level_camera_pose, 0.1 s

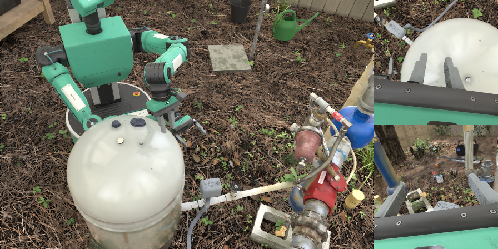R 81 1126 906, 64 7 -76, -77 1 -64, 110. L -36 829 715, 17 94 -31, -76 -8 -64, 30. Camera 1731, 3 75 66, 100 -4 0
R520781477564507424423501436110 L491707429517594469424492436030

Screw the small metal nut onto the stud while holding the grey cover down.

R520781476 L479702426511593465415491448030
